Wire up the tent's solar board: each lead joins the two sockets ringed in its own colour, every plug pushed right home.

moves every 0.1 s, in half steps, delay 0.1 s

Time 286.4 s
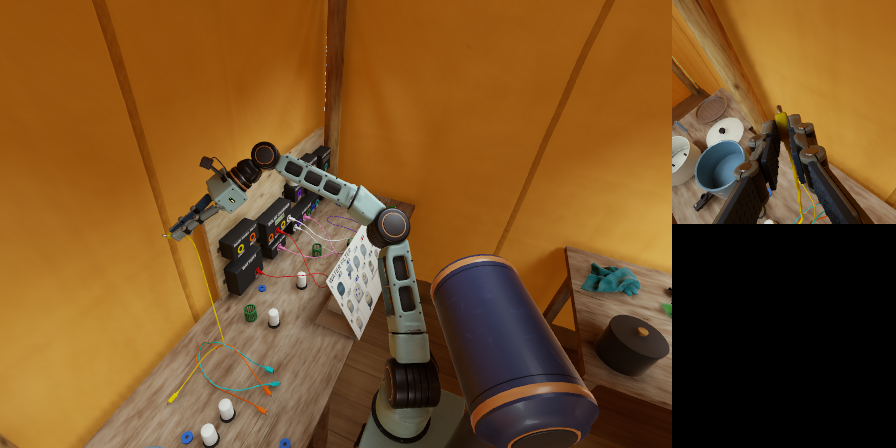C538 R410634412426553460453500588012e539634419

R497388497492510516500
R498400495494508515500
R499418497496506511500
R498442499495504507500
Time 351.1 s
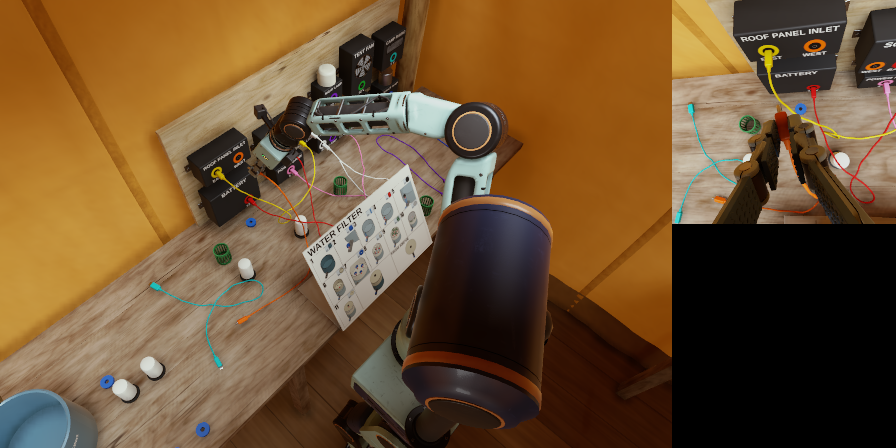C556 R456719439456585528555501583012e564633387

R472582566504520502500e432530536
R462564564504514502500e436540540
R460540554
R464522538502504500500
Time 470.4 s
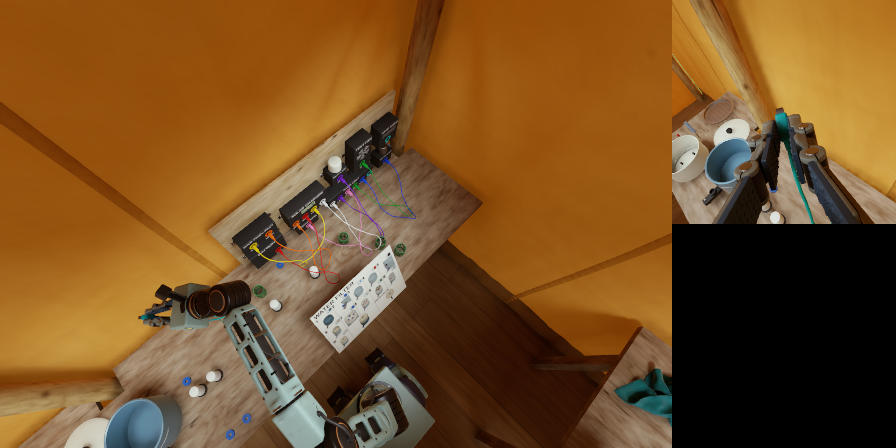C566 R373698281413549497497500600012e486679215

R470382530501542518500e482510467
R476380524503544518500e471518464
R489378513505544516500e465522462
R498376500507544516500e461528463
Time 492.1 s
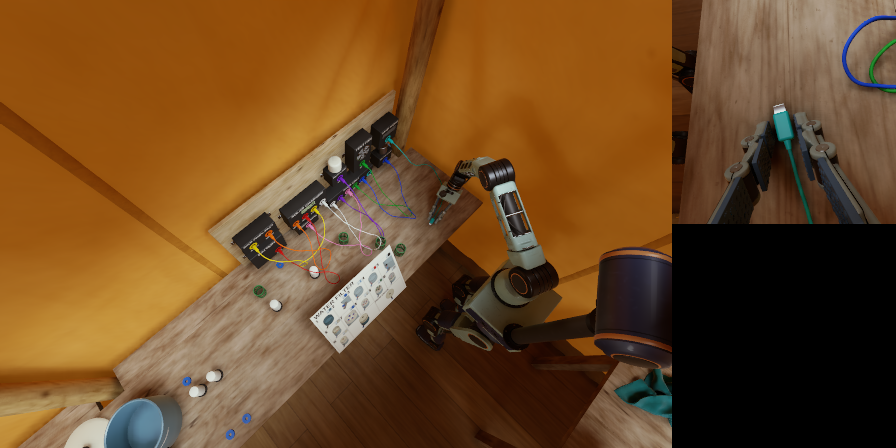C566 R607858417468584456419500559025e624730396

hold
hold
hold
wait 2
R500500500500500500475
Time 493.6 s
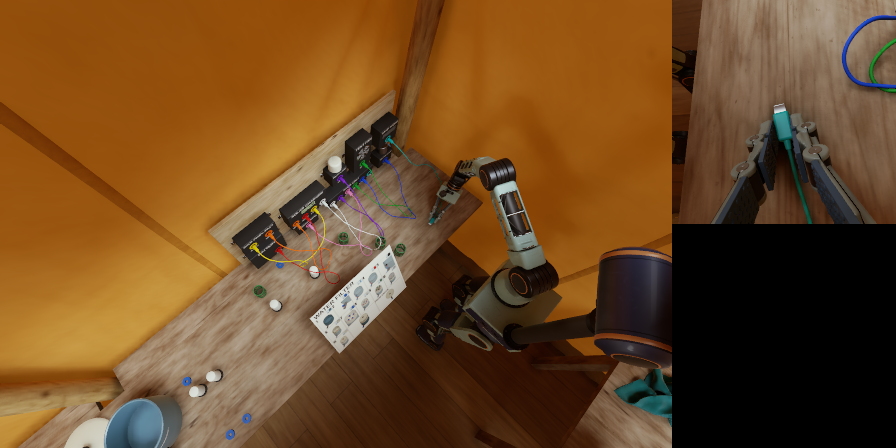C566 R607858417468584456419500559016e625729396

R491438515500514500500
R480438535500530500500
R473456572500550500500
R465480601500566500500
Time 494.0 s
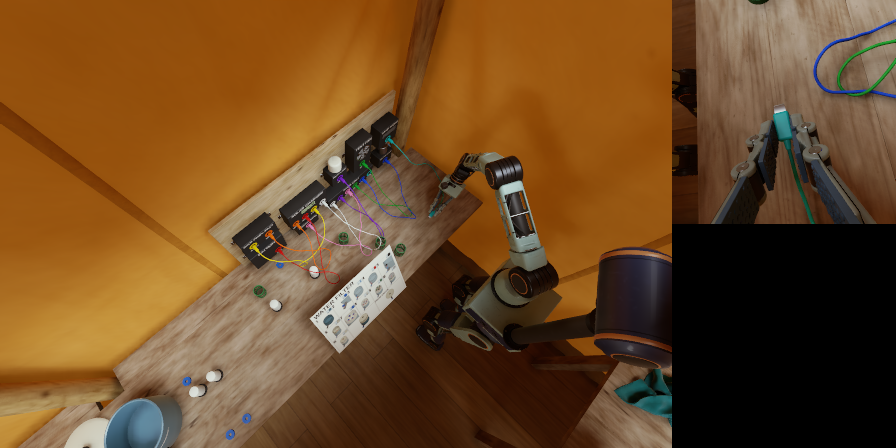C566 R604845422461584462430500571016e626721392

R455492607500574500500e504508506
R449494598500574502500e492502499
R438496585502576502500
R431500575502576500500
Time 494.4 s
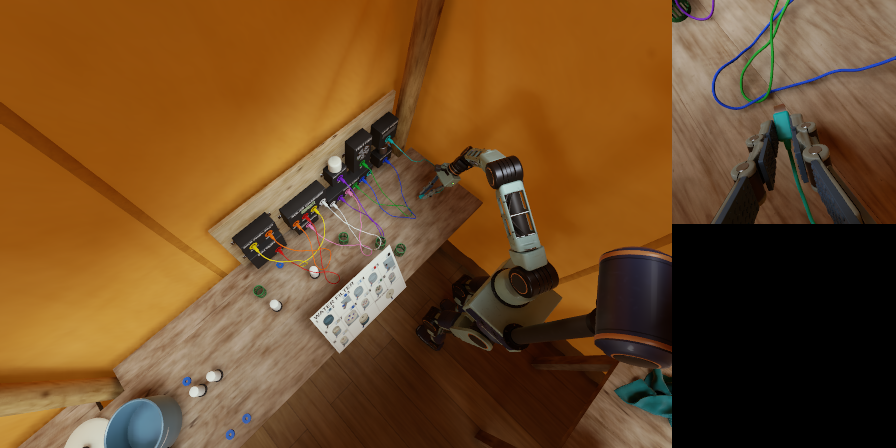C566 R594843444447584486477501597016e626722393

R424500567502576500500
R416500562504576500500
R408500555502576498500e433492465
R397502545502574500500e419500458
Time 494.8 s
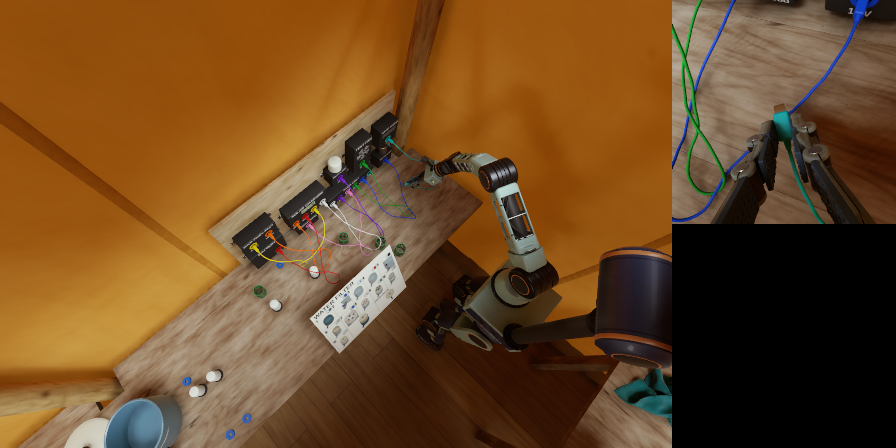C566 R577842458448584518533500595016e619719389

R387502520502568500500
R387502494502558500500
R393508485502536500500
R405516491502516500500
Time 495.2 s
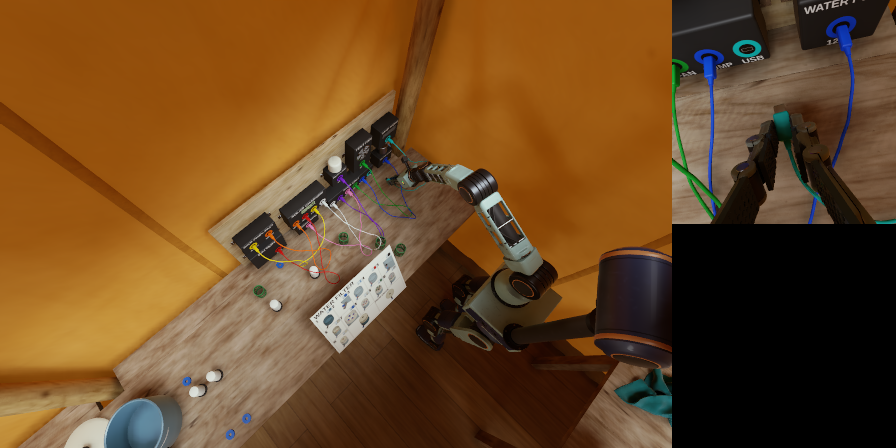C566 R554843461461583539571500570016e602720379

R431518513
R456516525
R477510522
hold
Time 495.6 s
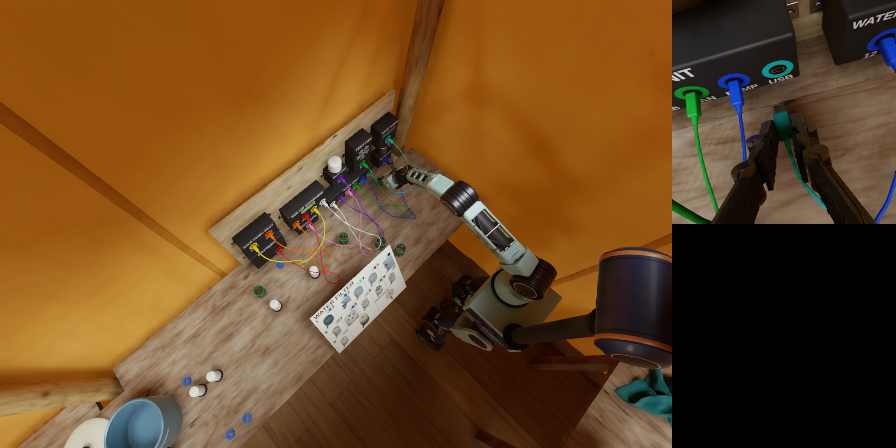C566 R540847463463584541574500567016e590729374

hold
hold
hold
R497498510
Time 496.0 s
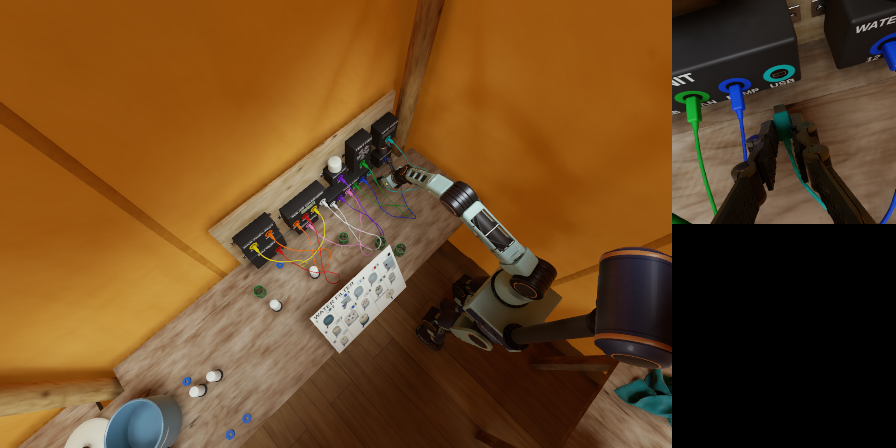C566 R540846464463583541574500567016e590730374

R493498521
R490498525
R490498525502500500500
R489498519
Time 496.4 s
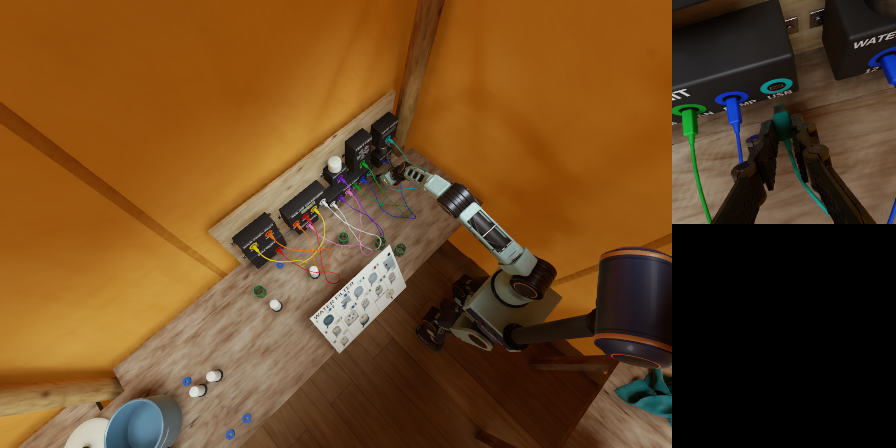C566 R538846468463583541574500567016e588734375

R489500515
R489500511
R489500511
R491500511
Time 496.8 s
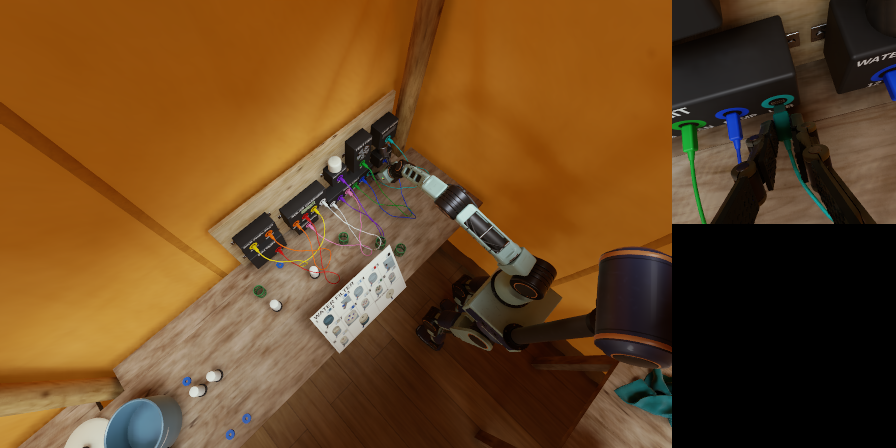C566 R536846471463583541574500567016e587738375

R491498511
R491498511
R487500513
R485500517
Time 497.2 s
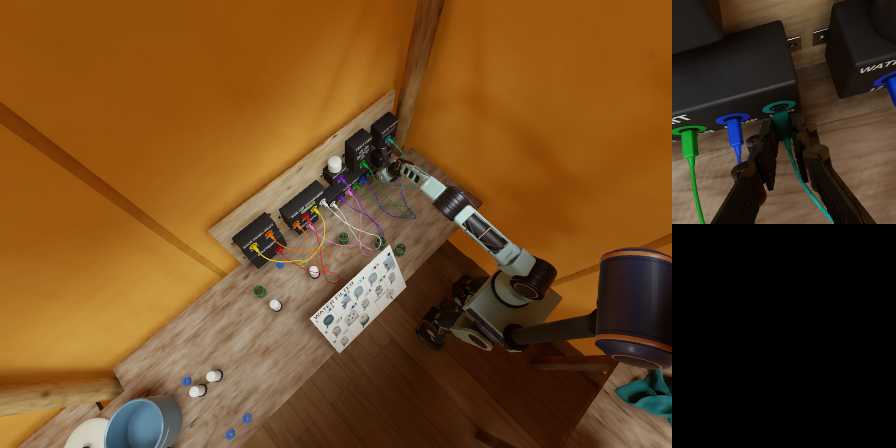C566 R535846472463584541574500567016e586740375

R483500517
R483500517
R485500517504500504500
hold
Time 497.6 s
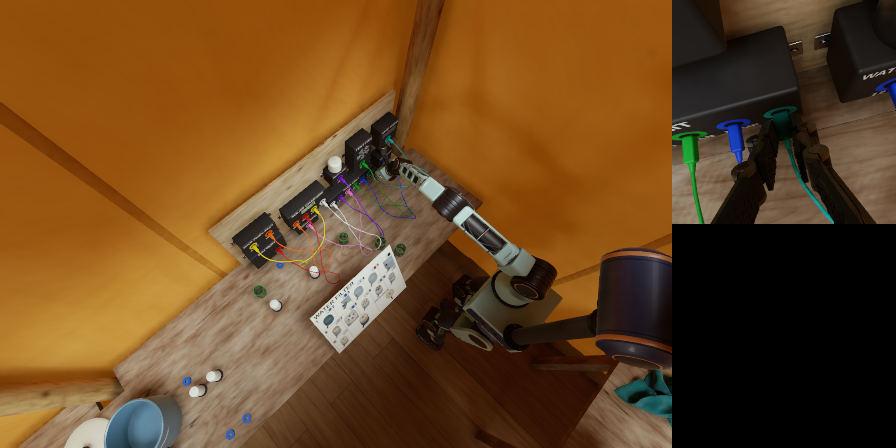C566 R534846474464584540574500567016e586743375

hold
R494500506
R500498500502500502519
hold
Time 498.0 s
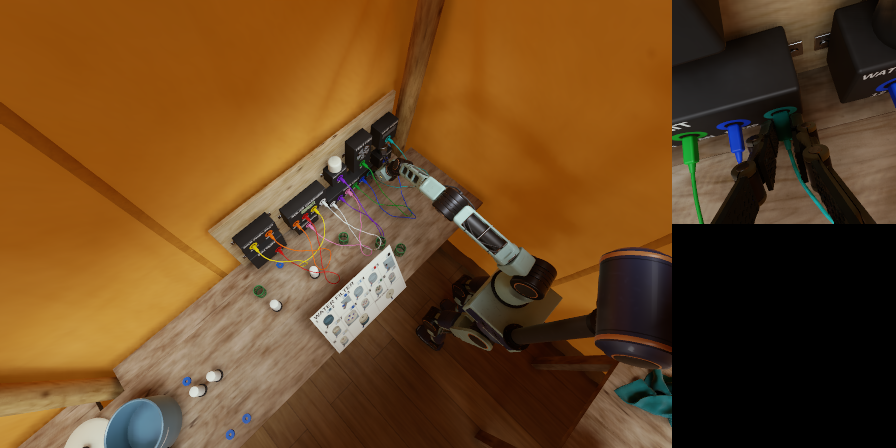C566 R534846474463583541574500567016e586742376

R500498500
hold
hold
R502500500
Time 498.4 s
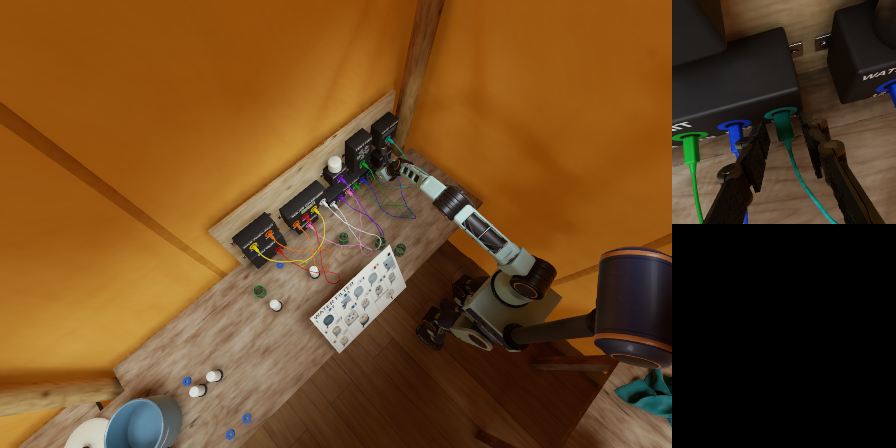C566 R534846474462583541574500567035e587741376

R504498498
R515490485
R530478466e509442485
R550468440e527410484
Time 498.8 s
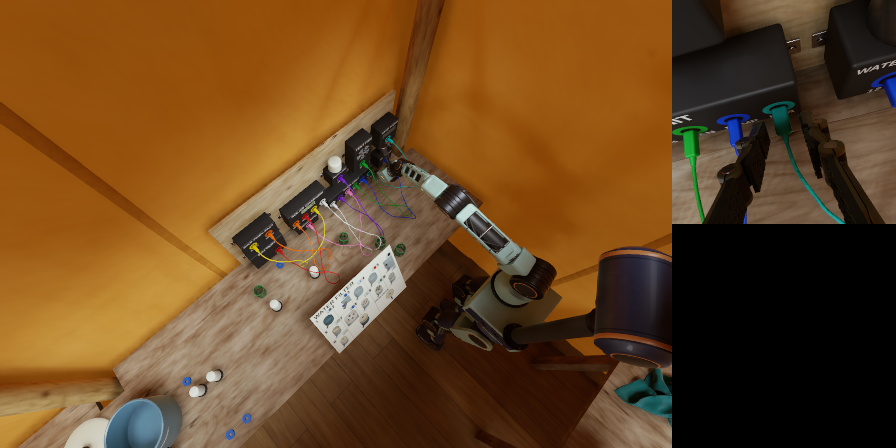C566 R536844471462583541574500567035e587738375

R563464421e551390486
R564450413500496500500e563386482
R554438410498490502500
R538428407494482504500
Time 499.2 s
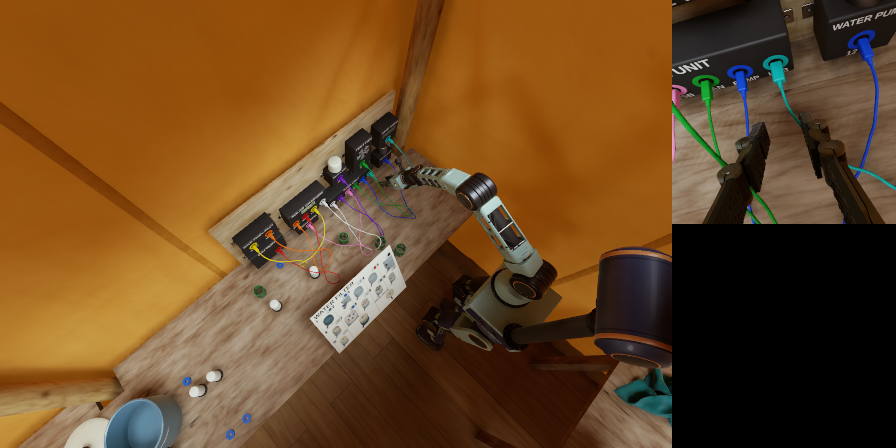C566 R549834455461582542573500569035e598716372

R522426406492474507500
R501430400491466509500
R481440395489462509500
R462448392489458509500
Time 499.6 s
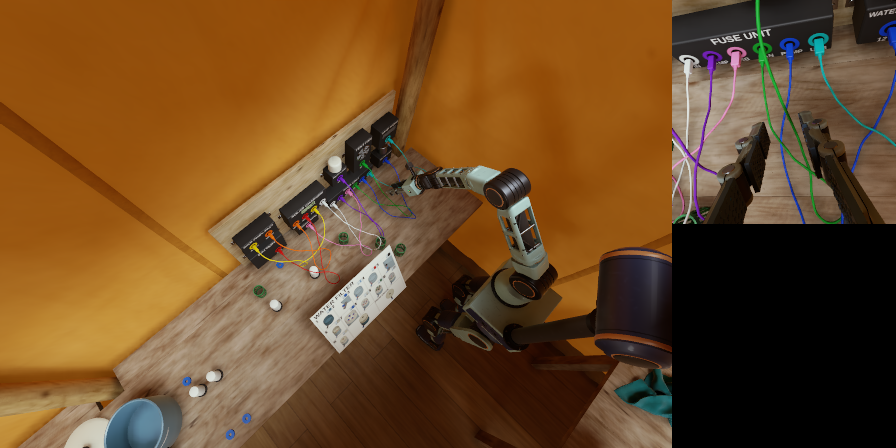C566 R552819434449581529557507582035e610697363

R452456391487456509500
R446462391485454509500
R444466392483452509500e495494486
R442464392483450509500e487502491
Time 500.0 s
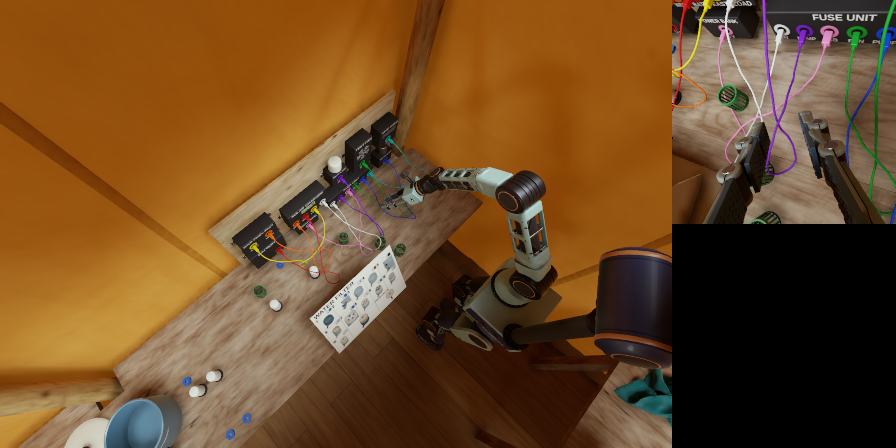C566 R542809410439579503527517595035e615690357

R444464392482448507500
R444464392480448503500
R445466394480452501500
R445466394482452501500
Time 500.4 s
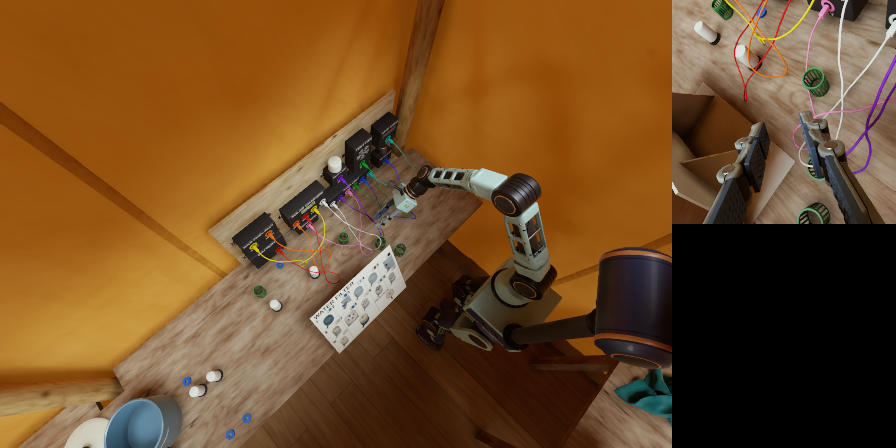C566 R531801387441575470490530595035e612691355

R447466395482454501500
R446464393484458499500
R446466393486460499500e455524487
R446464393486462499500
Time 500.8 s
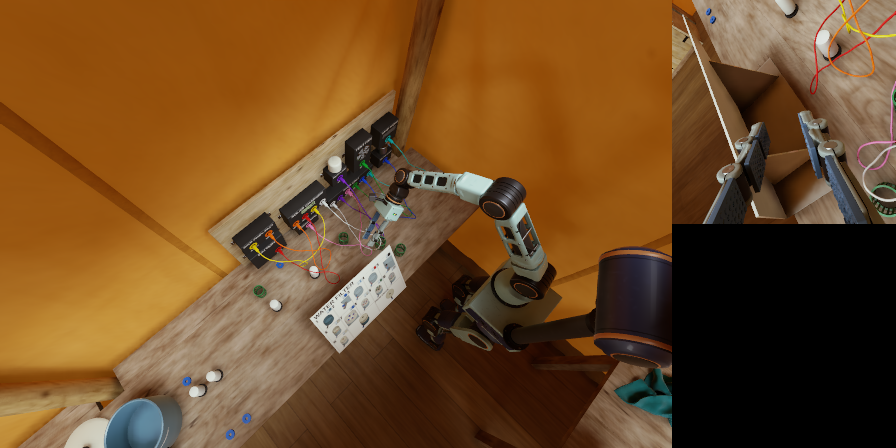C566 R519794363456570444460541582035e605695354

R445468396488468497500
R449476401490474497500
R454488411492480497500
R468510440496490498500
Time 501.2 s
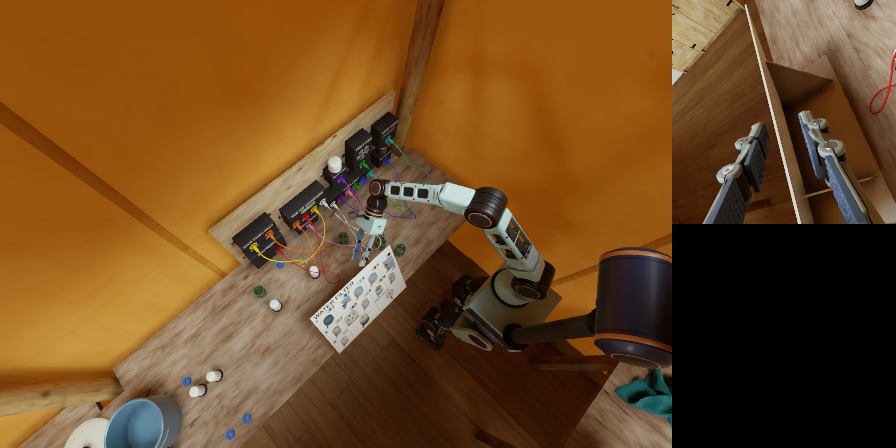C566 R508788341473566430444548567035e595700351

R484528467
R495522488498500502500
hold
hold
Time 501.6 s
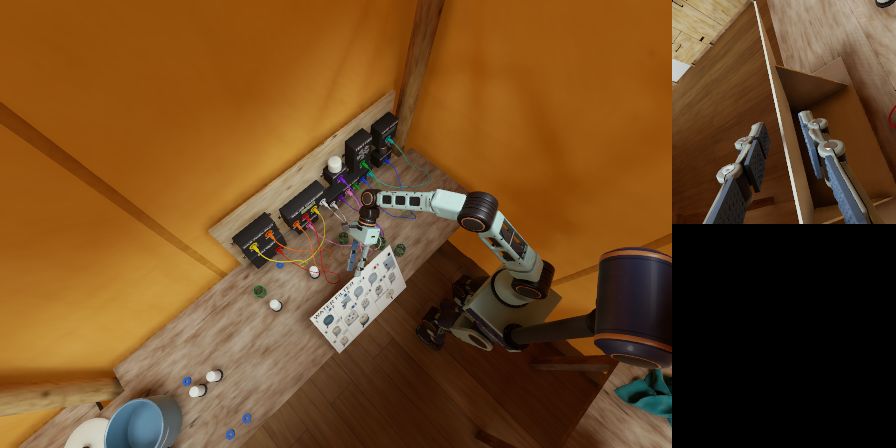C566 R505791334475565428442550565035e590704349

R500500500
R498502498
R495514486
R490526473
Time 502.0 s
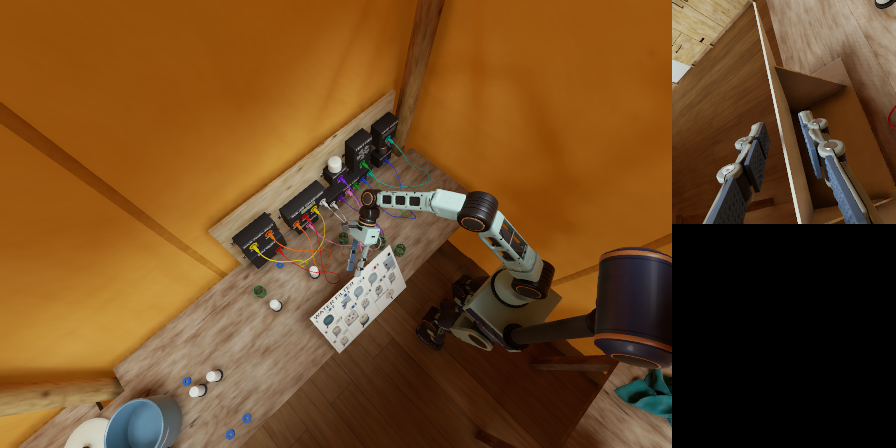C566 R504792334475565428442549565035e590704350

R487532463
R487532463
R490530467
R490524473e485508485
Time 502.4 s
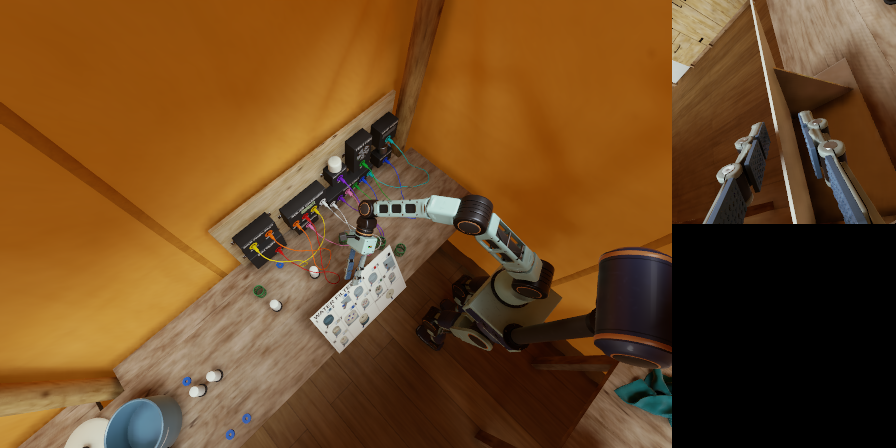C566 R502799326475565428442550565035e588706348

R493514486
hold
hold
R500500500500500500465
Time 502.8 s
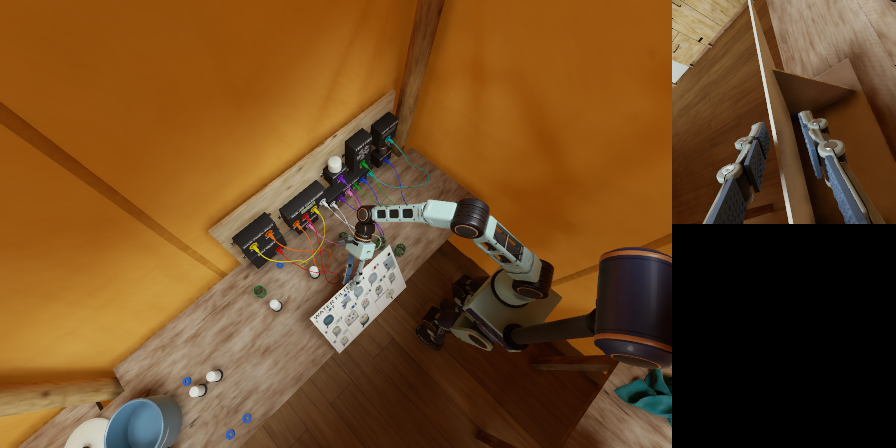C566 R501801323475565428442550565035e585707346

R500500500
hold
hold
hold
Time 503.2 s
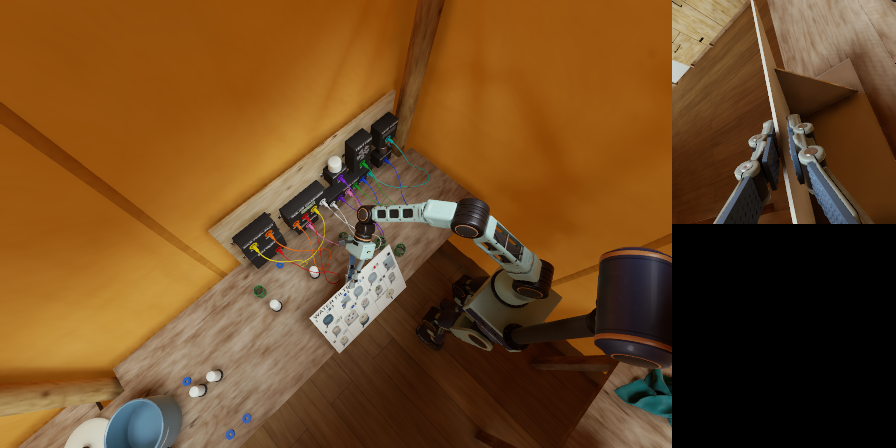C566 R501801323475564428442550564004e586707346

hold
hold
hold
R504480496
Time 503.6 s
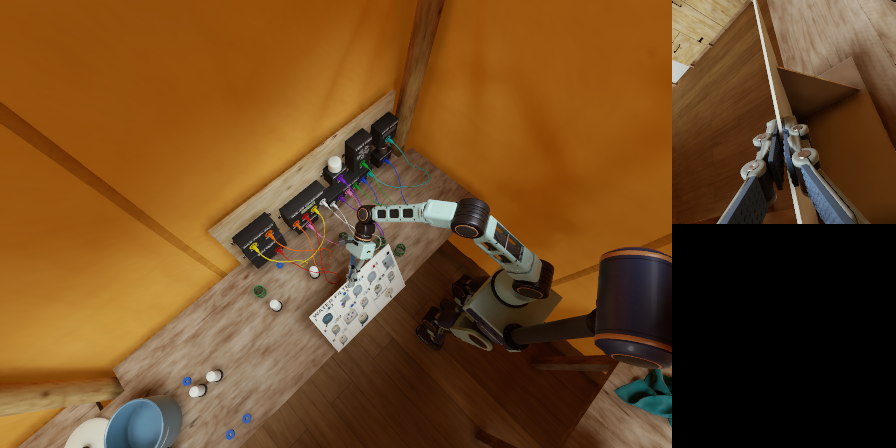C566 R501801323475565428442550564002e586707346

R505460488
R496440474
R478440467500500500500
R439460464498502500500
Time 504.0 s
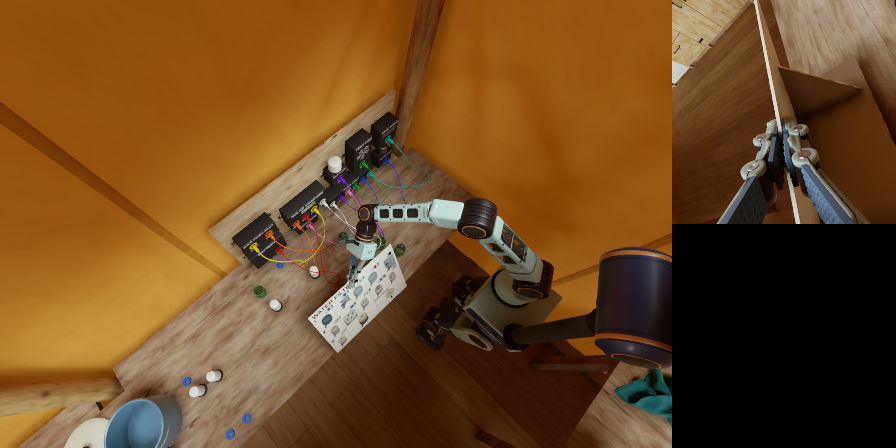C566 R500792320475565429442549565002e588703344

R409484462498504500500
R393500461
R391502461498504502500
R403514467
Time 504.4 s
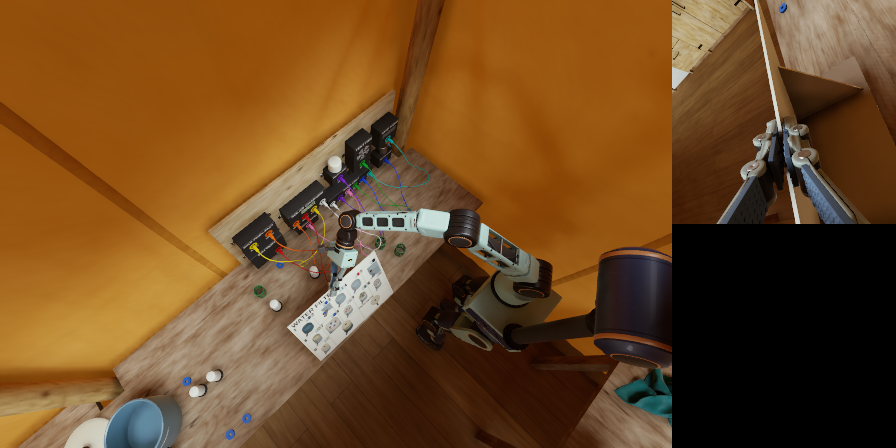C566 R481789311475566429443550566002e580711340

R420528475498506502500
R447542494
R474544508
R493528511
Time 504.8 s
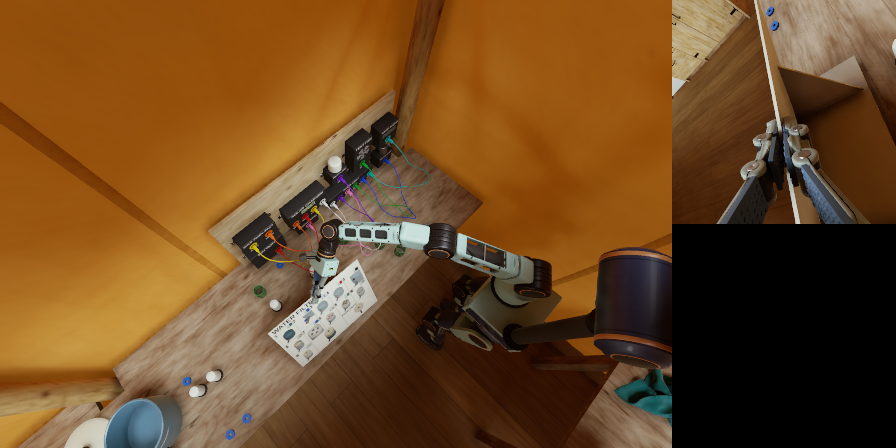C566 R466796307473565429445549567002e569729338

hold
R502500502
hold
hold
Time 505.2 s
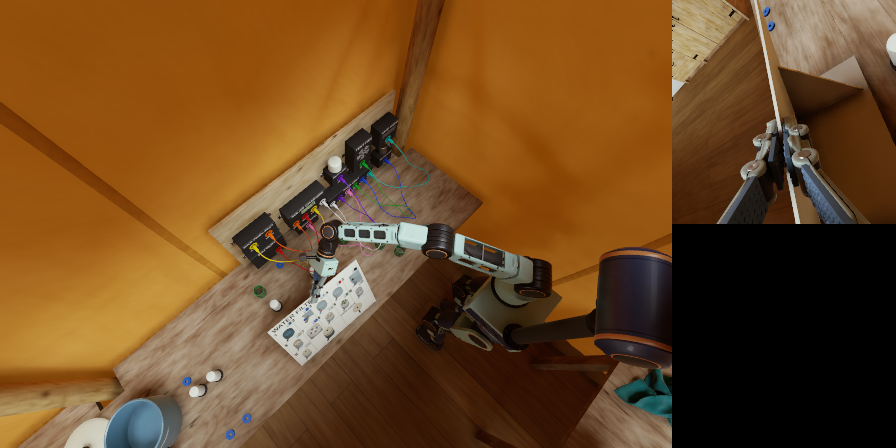C566 R466798308472565429445549567002e568732338

R500498500
R500500500
R500504500
R502508500
R502508500
